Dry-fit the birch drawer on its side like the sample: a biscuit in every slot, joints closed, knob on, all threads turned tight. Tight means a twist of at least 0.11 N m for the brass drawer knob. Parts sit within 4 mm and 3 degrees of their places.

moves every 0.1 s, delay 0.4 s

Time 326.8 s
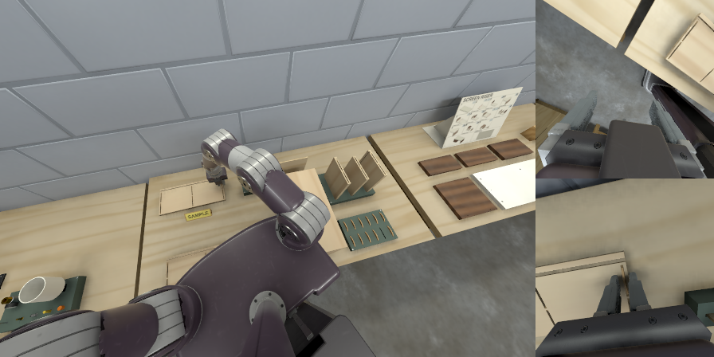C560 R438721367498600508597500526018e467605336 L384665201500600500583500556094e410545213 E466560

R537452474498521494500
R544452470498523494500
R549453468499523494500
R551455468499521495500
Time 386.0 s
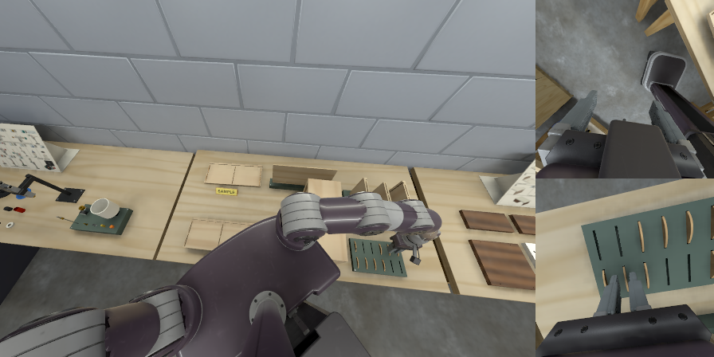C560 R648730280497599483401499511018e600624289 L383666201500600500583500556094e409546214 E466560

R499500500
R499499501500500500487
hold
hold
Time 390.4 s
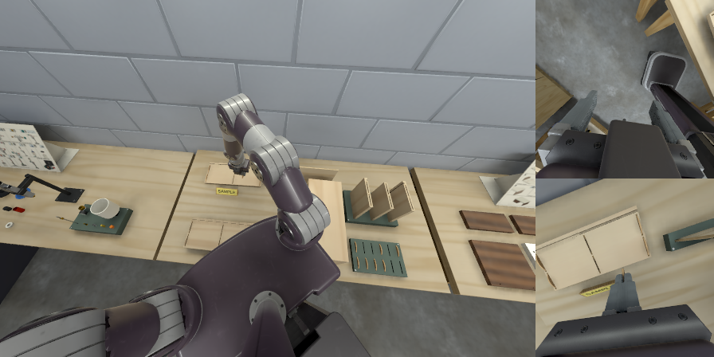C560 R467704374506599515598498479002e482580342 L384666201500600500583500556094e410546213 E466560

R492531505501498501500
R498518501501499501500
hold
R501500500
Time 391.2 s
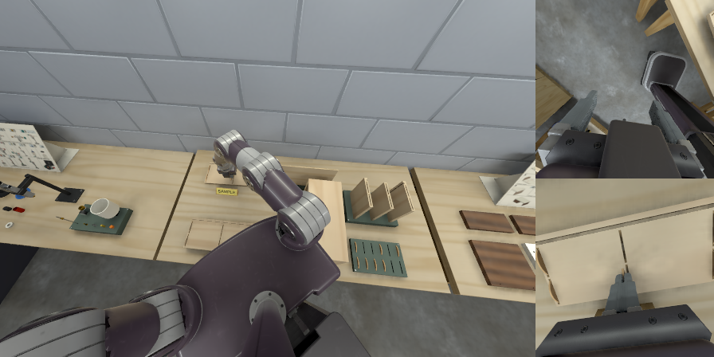C560 R449729384502599517600499492002e472613344 L384666201500600500583500556094e410546213 E466560

R503500499
hold
hold
hold
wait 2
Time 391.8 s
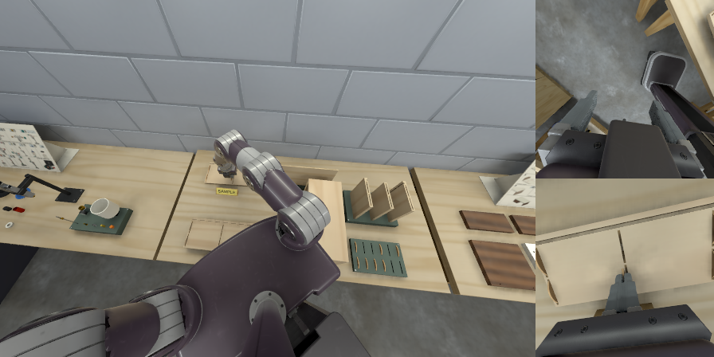C560 R449729384502599517600499492002e472613344 L384666201500600500583500556094e410546213 E466560

hold
R502501499
R504504498500499501500
R504506497
R503506498
R501508499
R500511500
R500513500
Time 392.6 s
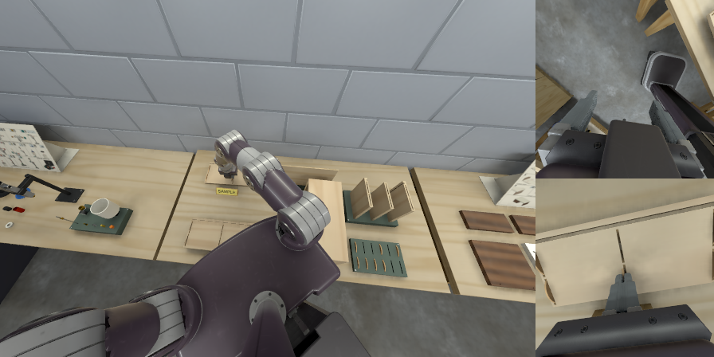C560 R450730383501599517600500493002e473614344 L384666201500600500583500556094e410546213 E466560

R501514500
R501513500
R501509499500500500500
hold
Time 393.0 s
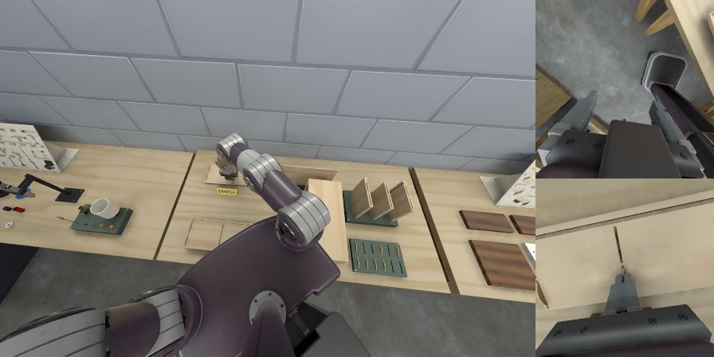C560 R450734383501599517600500493002e473617344 L384666201500600500583500556094e410546213 E466560

hold
R501510499
hold
hold
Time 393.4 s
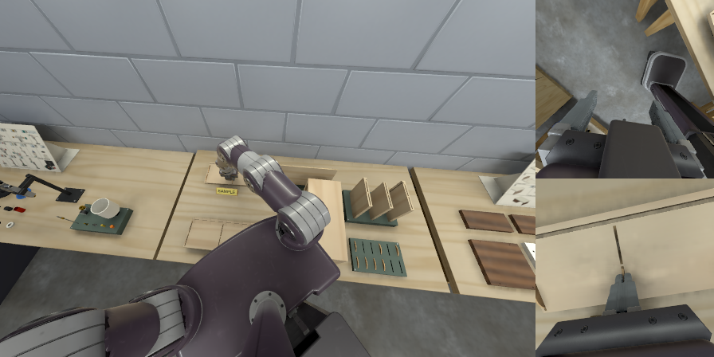C560 R450735384501599517600500493002e473620345 L384666201500600500583500556094e410546214 E466560

hold
R501505499
R501501499500500500516
R501500499
hold
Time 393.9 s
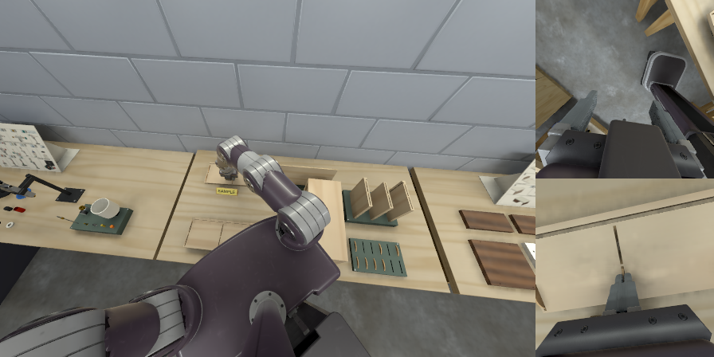C560 R450735384501599517600500493002e472620345 L384666201500600500583500556094e410546214 E466560

hold
R502497500
R503484499
R505468499500502501500
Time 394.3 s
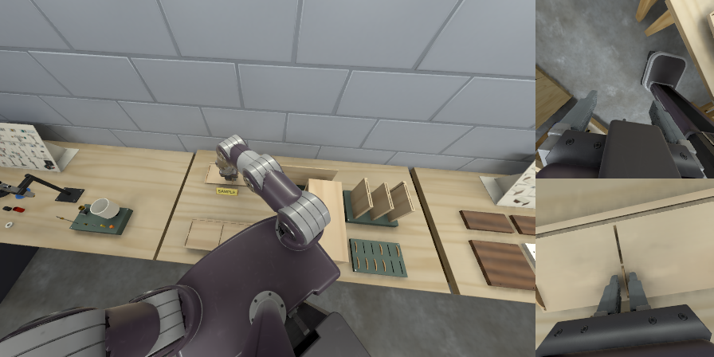C560 R450735383502599517600500492018e473619344 L384666201500600500583500556094e411546213 E466560

R518459496499508502500
R533456492497515503500
R547454489496521503500
R555453488496525503500
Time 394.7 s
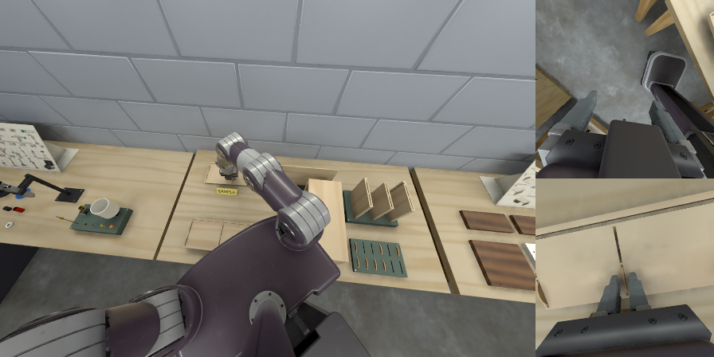C560 R451731383501598517600500493018e473616344 L384666201500600500583500556094e411546213 E466560

R558453486495527503500
R559453486495527503500
R559453486495527502500
R560453485495528502500
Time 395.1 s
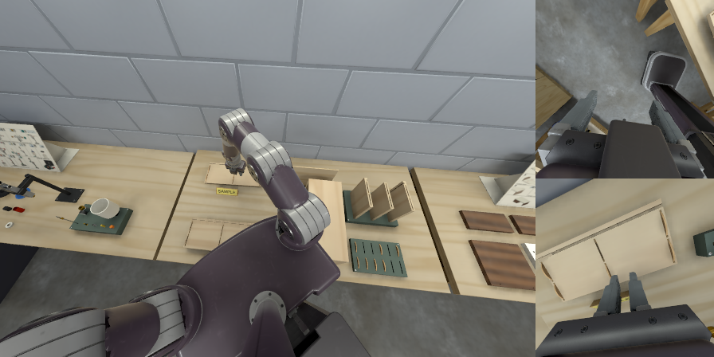C560 R465713380500599514595504470018e479595347 L384666201500600500583500556094e411546213 E466560

R559454484494528502500
R559456484494528501500
R561462482494528500500
R562469478495527500500
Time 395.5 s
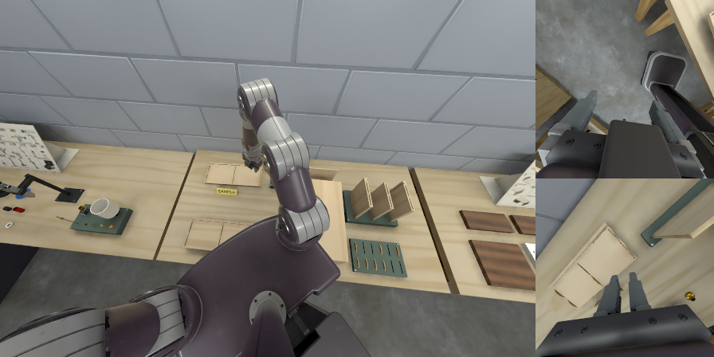C560 R491691373500600507573505432018e500568346 L384666201500600500583500556094e410546213 E466560

R564477474495527500500
R565485471494528499500
R566492467494528498500
R567497465494528498500
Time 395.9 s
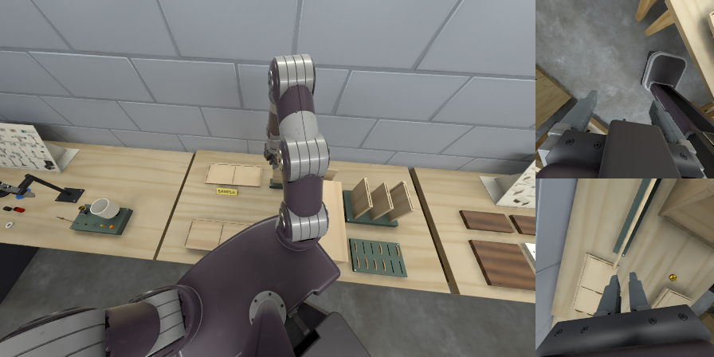C560 R512677367499600501546501411018e514556341 L384666201500600500583500556094e410546213 E466560

R568499464494527498500
R568500464494527497500
R567500464494527496500
R567500463494528495500
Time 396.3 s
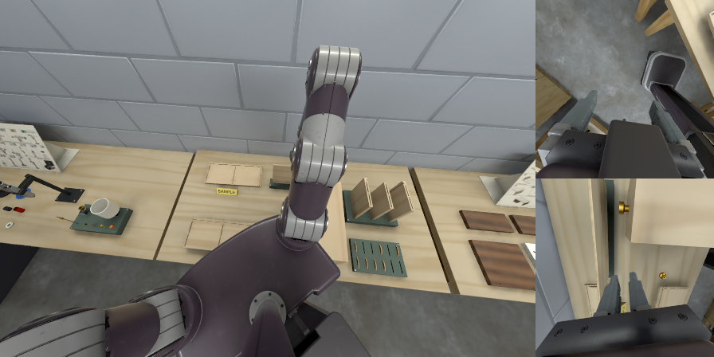C560 R542671354498600494503494400018e536548332 L384666201500600500583500556094e410546213 E466560

R566503463494528495500
R564508462494527495500
R560515461494527494500
R557521460494527494500
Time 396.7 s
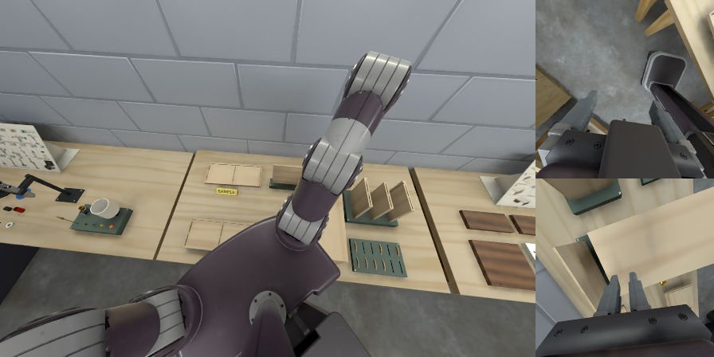C560 R569671339497599487465487407018e554550325 L384666201500600500583500556094e410546213 E466560

R553528459494527494500
R550534458494527493500
R548538457494527492500
R547540457494526492500
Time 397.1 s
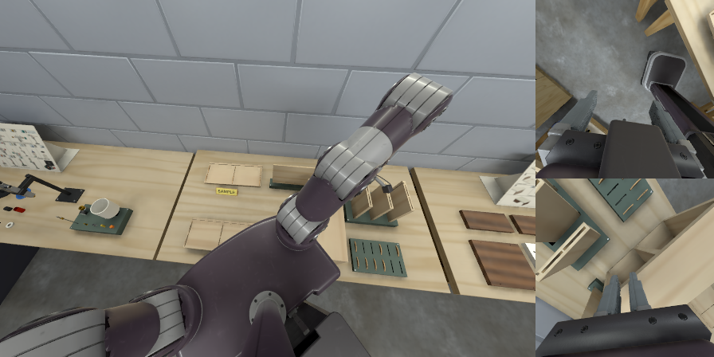C560 R591676325496598482435484426018e567554319 L384666201500600500583500556094e410546213 E466560

R546540457494526492500
R546541457494526491500
R546540457494526491500
R544540459494525491500
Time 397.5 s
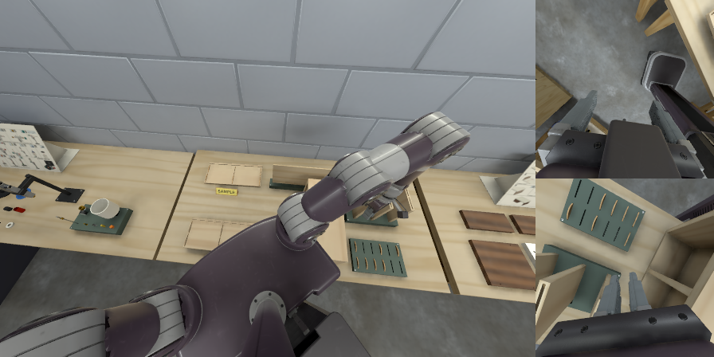C560 R611691308496597476411485457018e584569312 L383666201500600500583500556094e409546213 E466560

R536539467495520492500
R525539477496514494500
R513536488497507496500
R505531496
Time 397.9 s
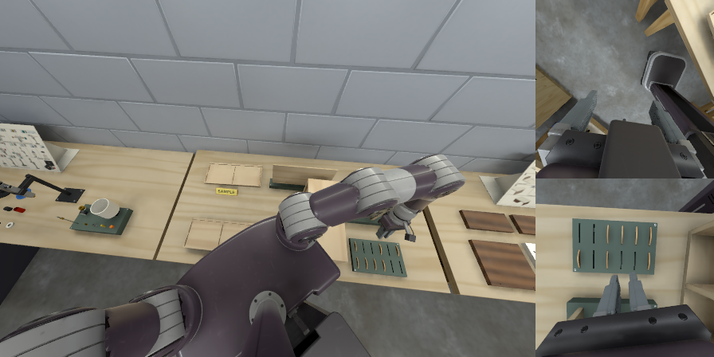C560 R630708290495595470401492493018e596590302 L383665201500600500583500556094e409546213 E466560

R501518499500500498500
R500506500
hold
hold
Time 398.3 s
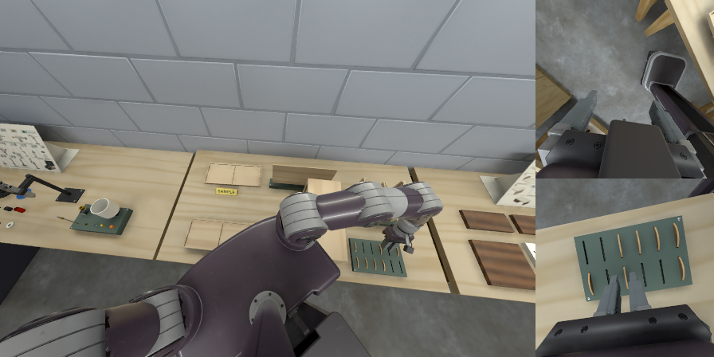C560 R638724282494594466401498511018e600612296 L383665201500600500583500556094e409546214 E466560

hold
hold
hold
hold
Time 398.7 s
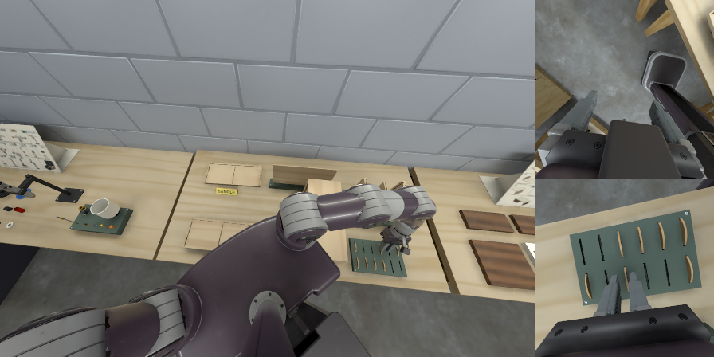C560 R639727281496594466401499510018e600617296 L383666201500600500583500556094e409546213 E466560

R497499501
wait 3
R498505500
R497511500
R497512500499500500500
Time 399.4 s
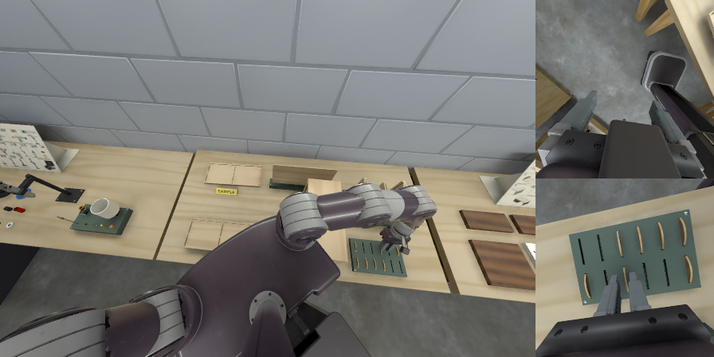C560 R638727282496594466401499510018e600616296 L383666201500600500583500556094e409546213 E466560

R499509501499500499493
R499505501
hold
R499500500
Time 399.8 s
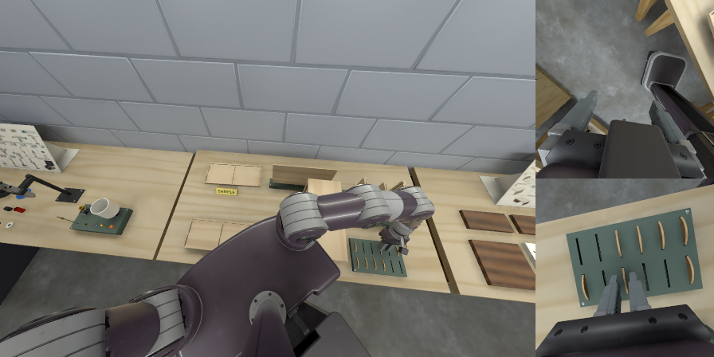C560 R638730281496594466401499510018e600618296 L383666201500600500583500556094e409546213 E466560

R499500500500500500488
hold
hold
hold
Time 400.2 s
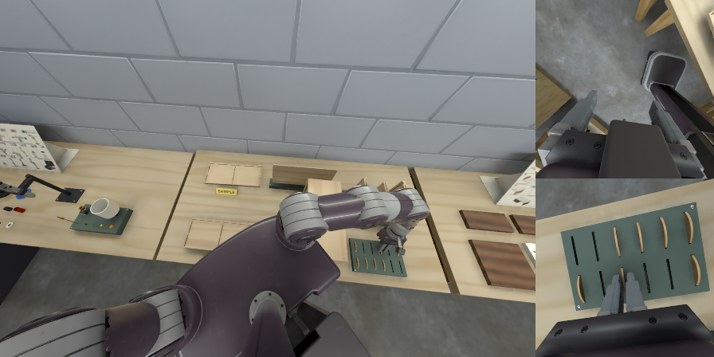C560 R638733282496594466401500511011e599621296 L383665201500600500583500556094e409546213 E466560

R498494501
R497486501
R496475502501499501500
R492466504501497501500
R482460510502491503500
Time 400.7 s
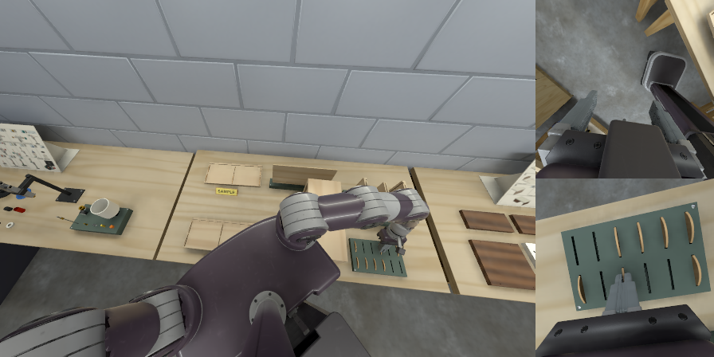C560 R638733282496594466401500511002e599622296 L383666201500600500583500556094e409546213 E466560

R469458518504485505500
R459455525505480507500
R454453528506477508500
R451452529506476508500
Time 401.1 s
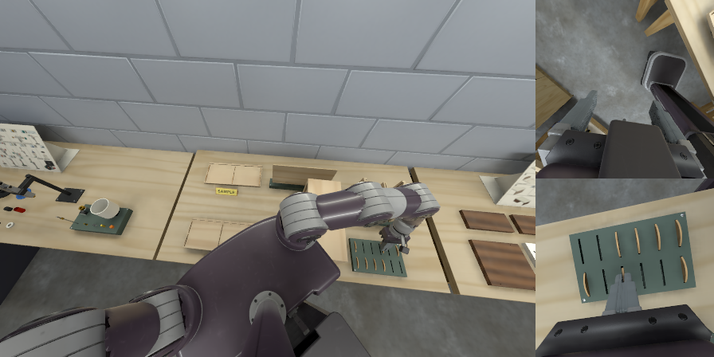C560 R636722283497594467400499507002e599606298 L383665201500600500583500556094e409546213 E466560

R450452529506476507500
R450453529506476507500
R451454529506475507500
R451455530506475506500
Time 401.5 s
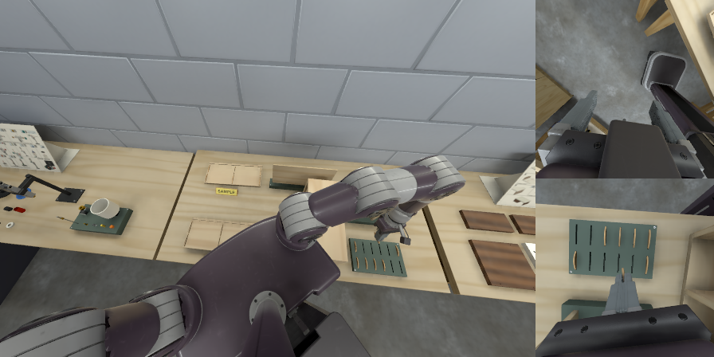C560 R622706292498596472402493481002e594587302 L383666201500600500583500556094e409546213 E466560

R450456531506475505500
R449462531506475505500e459459509 Le501500500
R447468532506475505500
R445476534507475504500
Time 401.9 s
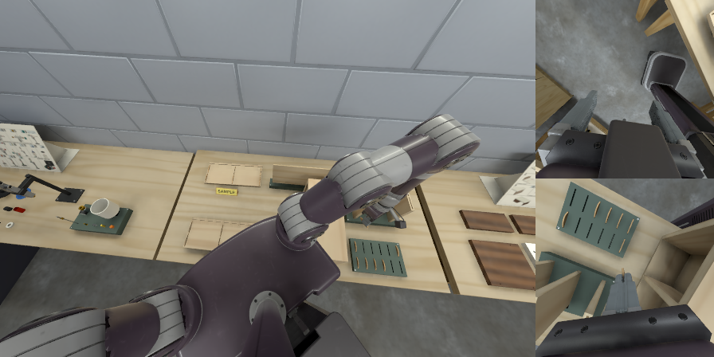C560 R600684305499598480418488444002e576559309 L383666201500600500583500556094e409546213 E466560

R442484535507474504500
R440491537506474503500e458490511
R438497538506474503500e458496512 Le498500500
R437500539507474502500
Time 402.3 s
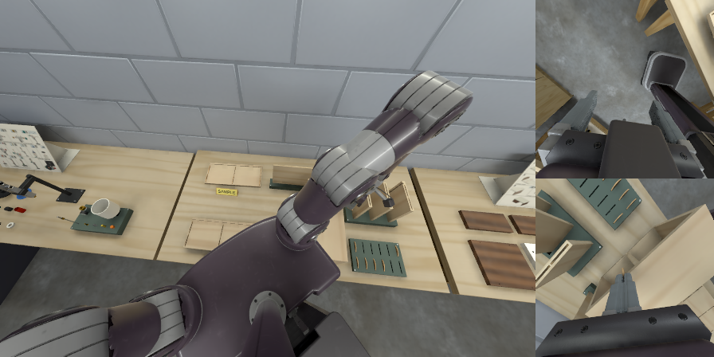C560 R582671317500599487440489421002e563548311 L384667201500600500583500556094e410547213 E466560

R436499539507475502500
R437500539507475501500
R438500540506474501500
R438501539506474500500
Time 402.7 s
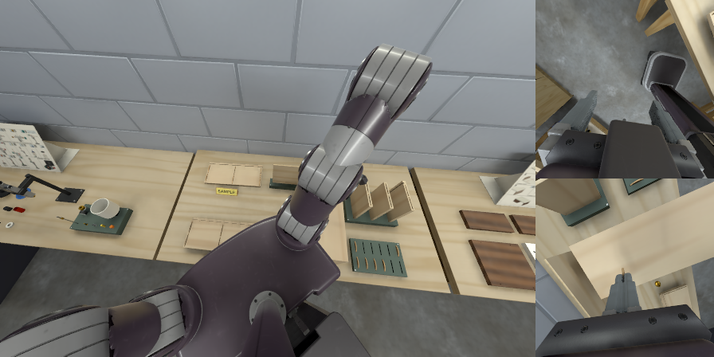C560 R558665331500600494473495404002e544541316 L384665201500600500583500556094e410546213 E466560

R437503539506474500500
R439508538506475499500
R440515537506474499500
R443523535506474498500
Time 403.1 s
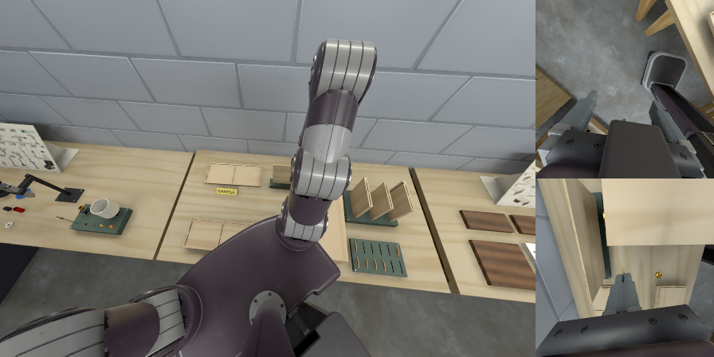C560 R533665347501600503509503400002e528542322 L384665201500600500583500556094e410546213 E466560

R446530534506475497500
R448536533506475497500
R449541532507474496500
R450543532507474496500
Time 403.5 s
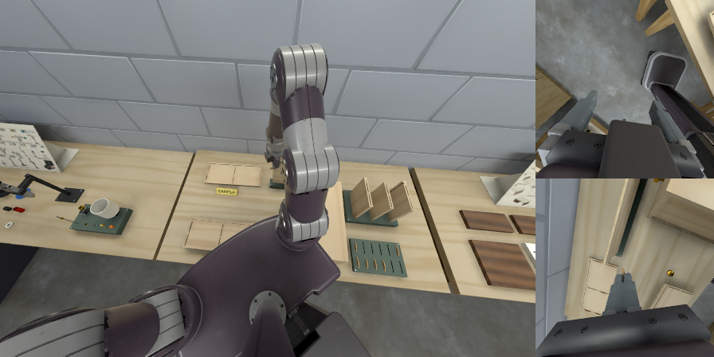C560 R508669363502599511545509411002e513547329 L384665201500600500583500556094e410546213 E466560

R450543532506475495500
R451542532506475495500
R451543532506475494500
R451542532507476494500
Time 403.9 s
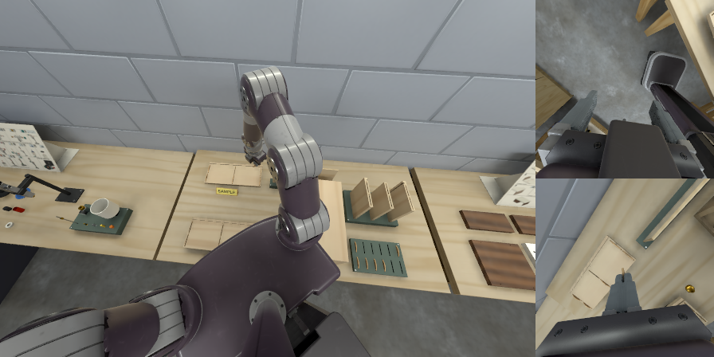C560 R486684376503598518574510433002e497563338 L384665201500600500583500556094e410546213 E466560

R453542530506477494500
R462541524505481495500
R474541517504486496500
R486537510
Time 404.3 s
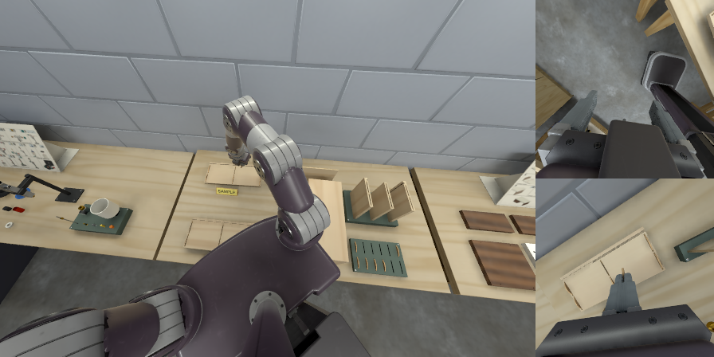C560 R466702388503597526593506464002e483585344 L384665201500600500583500556094e410546213 E466560

R495531504502497500500
R500517502
R501506501
hold
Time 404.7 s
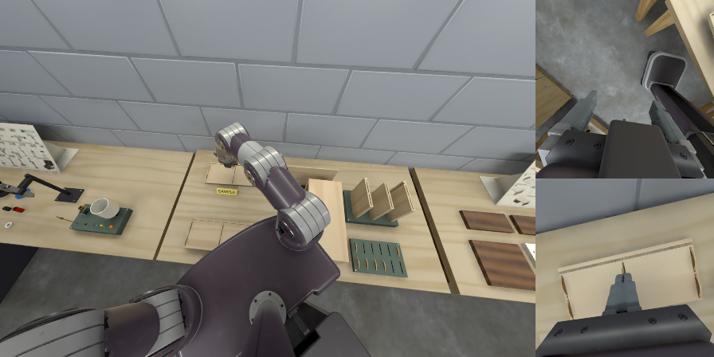C560 R451720398504595532600499490002e475610345 L384666201500600500583500556094e411546213 E466560

hold
hold
hold
R502499500
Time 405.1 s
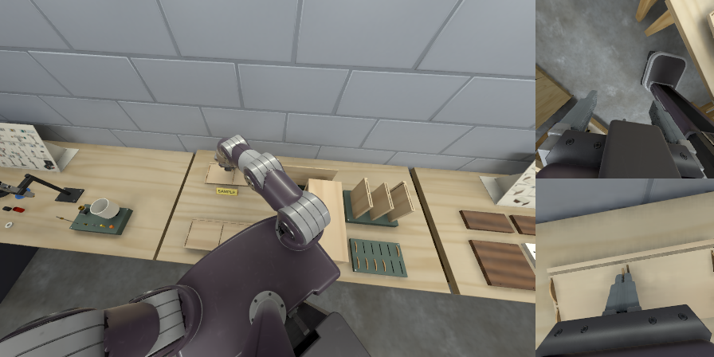C560 R450729399503594534600499493002e475620344 L384666201500600500583500556094e410546213 E466560

R503499499
hold
hold
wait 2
R501499500
